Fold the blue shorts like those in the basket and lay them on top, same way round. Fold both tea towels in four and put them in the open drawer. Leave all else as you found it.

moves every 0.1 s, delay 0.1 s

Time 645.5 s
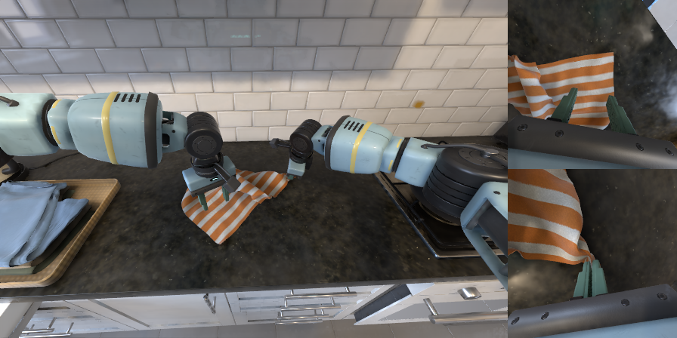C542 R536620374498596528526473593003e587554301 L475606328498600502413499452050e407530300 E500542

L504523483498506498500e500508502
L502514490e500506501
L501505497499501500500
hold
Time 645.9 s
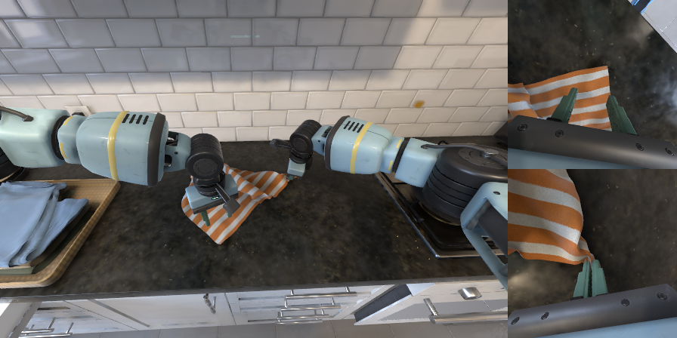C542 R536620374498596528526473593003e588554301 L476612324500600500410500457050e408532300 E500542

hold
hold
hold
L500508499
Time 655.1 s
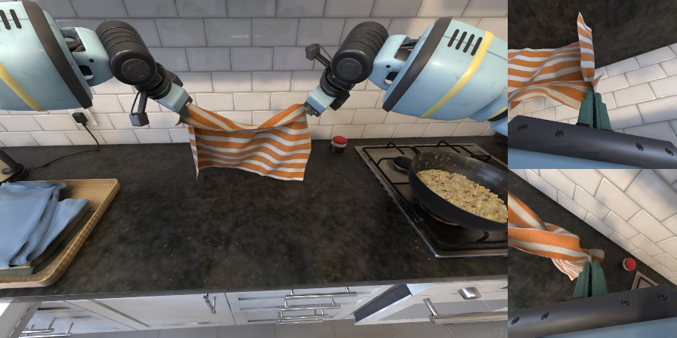C542 R544557378494575566569455557003e604529292 L452557377508576565416470545002e393516287 E500542

R501483506506503503500 L500483515507505504500
R501486506505503503500 L500487514507504503500
R500490504 L500491509504502502500
L500496503501501501500
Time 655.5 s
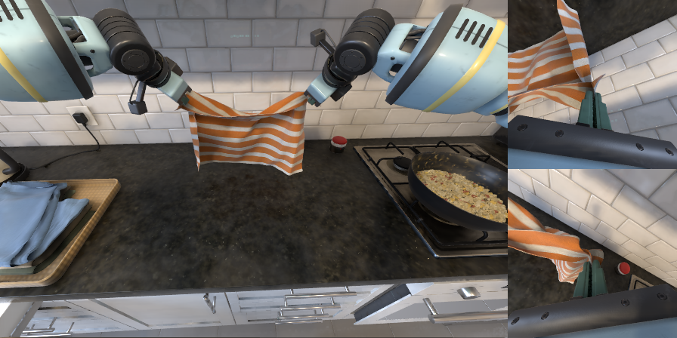C542 R544550381494569572573454550003e603528292 L452551383508569572420462546002e394516288 E500542

hold
hold
hold
hold
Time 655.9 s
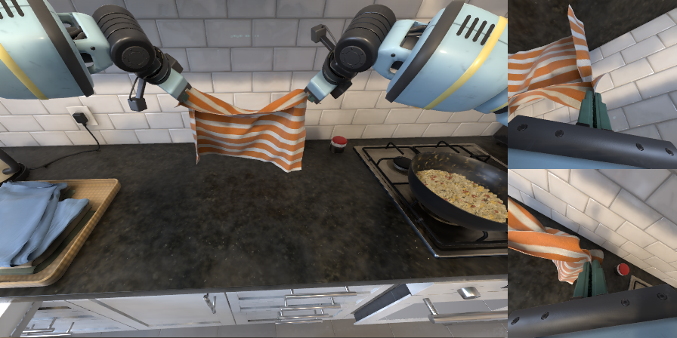C542 R544550381494569572573454550003e603528292 L452550384508569572421461547002e394516288 E500542

hold
hold
hold
hold
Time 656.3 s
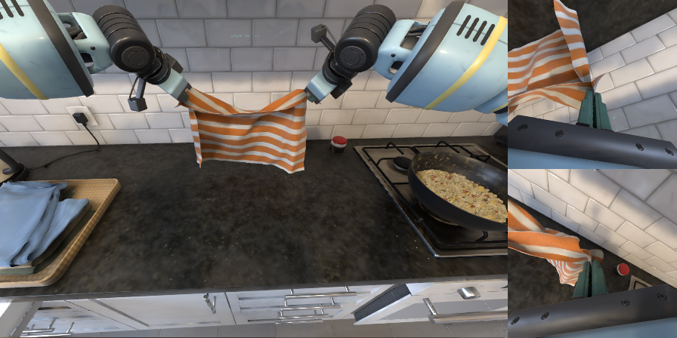C542 R544550381494569572573454550003e603528292 L452550383508569572421461547002e394516288 E500542

hold
hold
hold
hold
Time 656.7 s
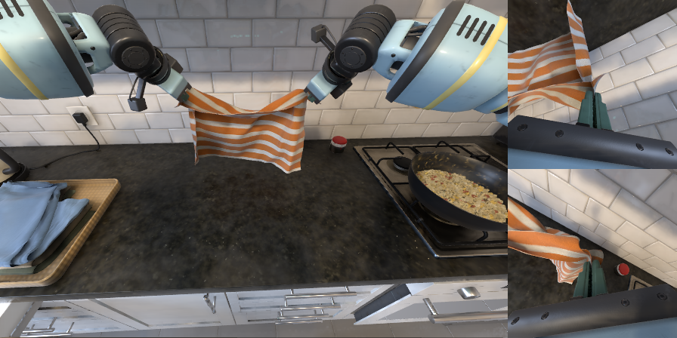C542 R544550381494569572573454550003e603528292 L452550383508569572421461547002e394516288 E500542

hold
hold
hold
hold
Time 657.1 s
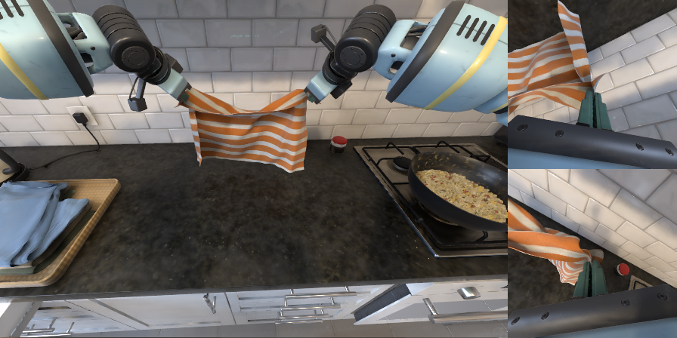C542 R544550381494569572573454550003e603528292 L452550383508569572421461547002e394516288 E500542

hold
hold
hold
hold
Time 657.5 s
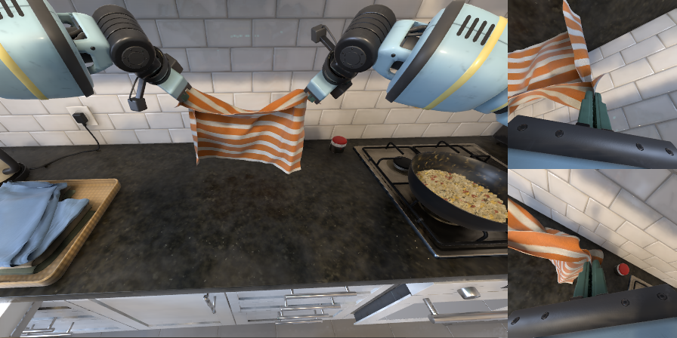C542 R544550381494569572573454550003e603528292 L452550383508569572421461547002e394516288 E500542

hold
hold
hold
hold
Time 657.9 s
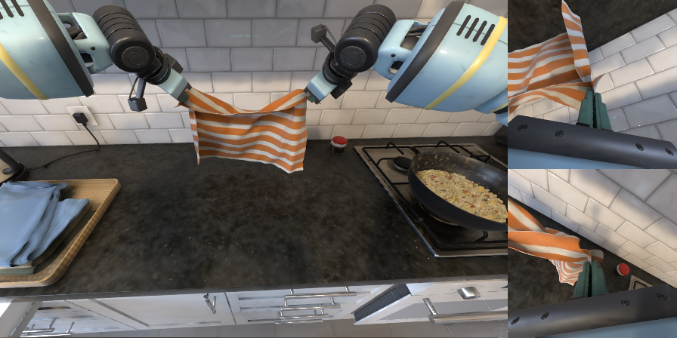C542 R544550381494569572573454550003e603528292 L452550383508569572421461547002e394516288 E500542

hold
hold
hold
hold
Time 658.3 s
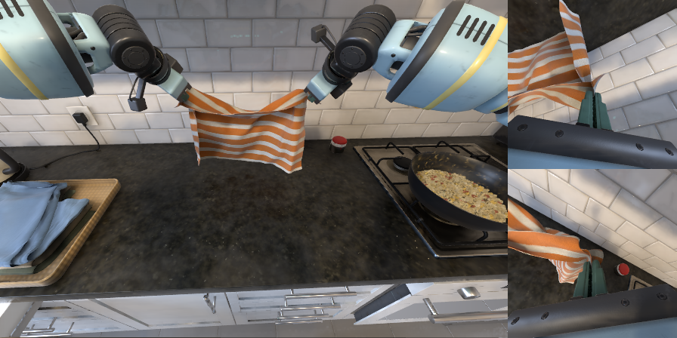C542 R544550381494569572573454550003e603528292 L452550383508569572421461547002e394516288 E500542

hold
hold
hold
hold
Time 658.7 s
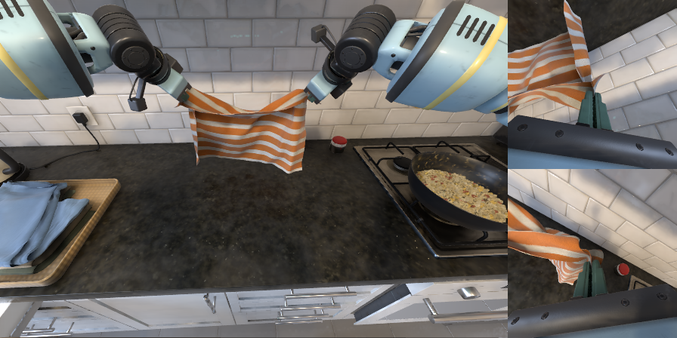C542 R544550381494569572573454550003e603528292 L452550383508569572421461547002e394516288 E500542

hold
hold
hold
hold
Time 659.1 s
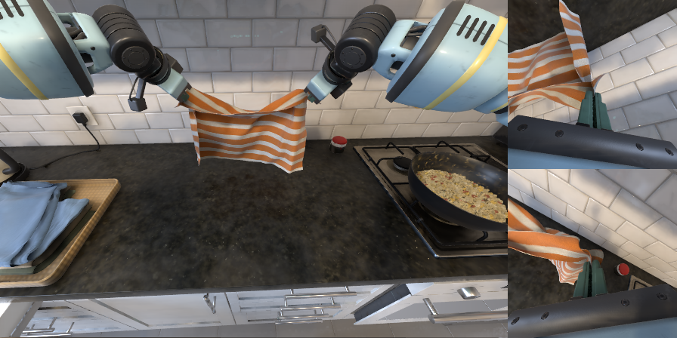C542 R544550381494569572573454550003e603528292 L452550383508569572421461547002e394516288 E500542

hold
hold
hold
hold
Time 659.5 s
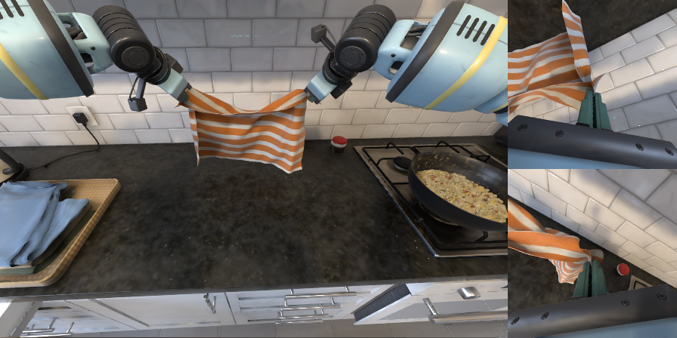C542 R544550381494569572573454550003e603528292 L452550383508569572421461547002e394516288 E500542

hold
hold
hold
hold
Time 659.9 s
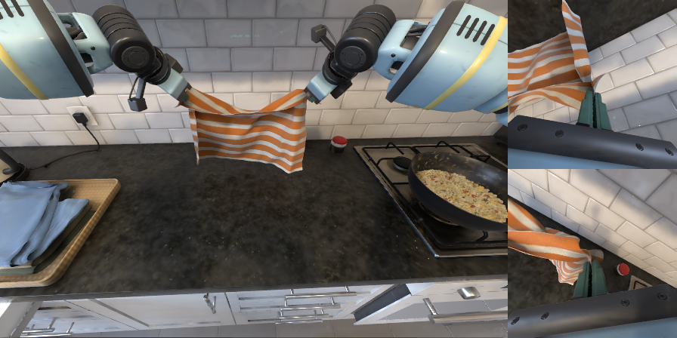C542 R544550381494569572573454550003e603528292 L452550383508569572421461547002e394516288 E500542

hold
hold
hold
hold
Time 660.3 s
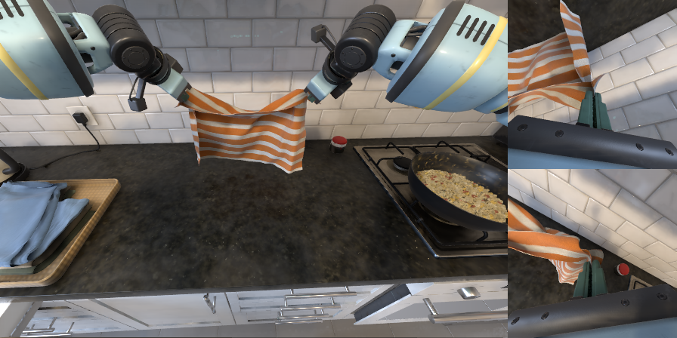C542 R544550381494569572573454550003e603528292 L452550383508569572421461547002e394516288 E500542

hold
hold
hold
R500506499498502501500 L498507499497500500500
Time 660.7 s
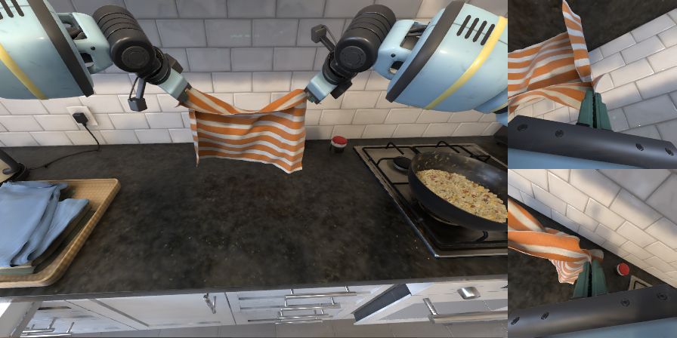C542 R544550381494569572573454550003e603528292 L452550383508569572421461547002e394516288 E500542

R500513497495503502500 L497513498495499499500
R500516496494503502500 L496515497494499499500
R501515495494502502500 L497514495494499499500
R501515494494502502500 L498514494493499499500
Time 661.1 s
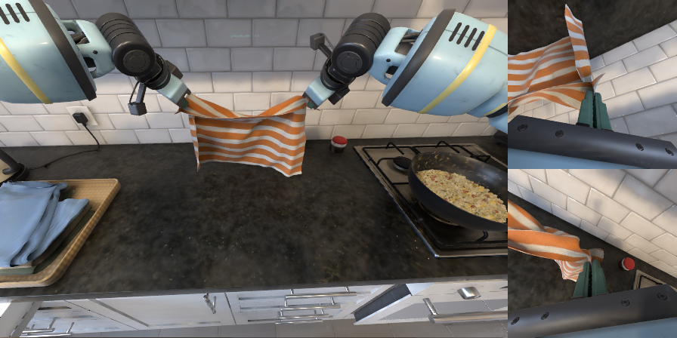C542 R544556380495575566576460551003e603530293 L451556382508575566419466549002e394518289 E500542

R501515493494503502500 L499514493493499499500
R502514492494502502500 L500513492495499499500
R503513490495502501500 L500513490496499499500
R504512487495502501500 L502513488496499499500e498498498
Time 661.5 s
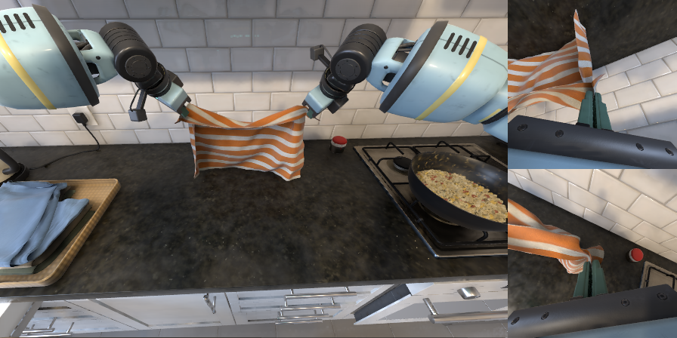C542 R545562376495580560579466551003e604532293 L450562379509580559418472550002e393520289 E500542

R505512485495502502500e509501495 L504512485495499500500e498498498
R506513484496502502500 L506512483495499500500e498501499
R506512483496502501500 L506512483496499499500e497500498
R506514482495502501500 L505514482496499499500e497500498
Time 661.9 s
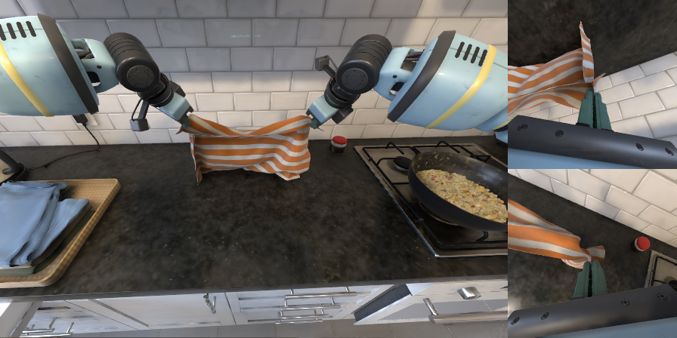C542 R547568369495583555581471551003e608533290 L452568372508584554417476550002e392519288 E500542

R506513482496502501500 L505513482496499499500e496502498
R505513482496502501500 L505514482496499499500
R505516482496502501500 L505516482496499500500
R504515482496502501500 L504515482496499500500
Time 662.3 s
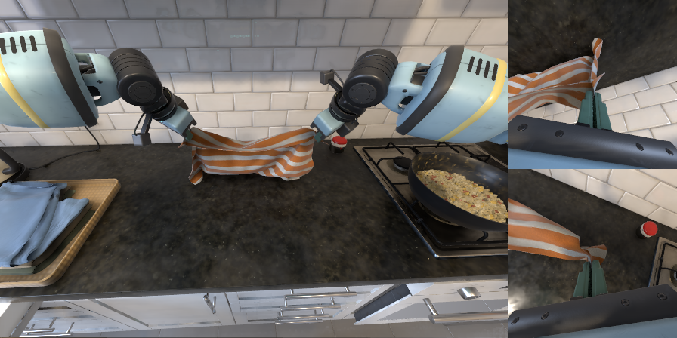C542 R549574361495586550583476550003e613535288 L455574364508586550416479550002e391521288 E500542

R504515481496502501500 L504515481496499499500
R504516480497501501500 L503516480496499499500
R504517479497501501500 L503517479496499499500
R504516479496502501500 L504516479497499499500
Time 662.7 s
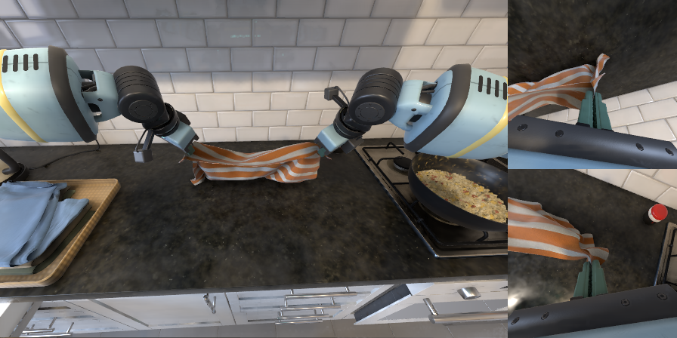C542 R551581353495589546584479549003e617538285 L456581355508589545415483550002e389522287 E500542

R503516480496502501500 L503516480497499500500e496502498
R502517480496502501500 L502517480496499500500e497500498
R502516480496501501500 L502516480496499499500
R501514481497501501500e508503493 L502515480497499499500
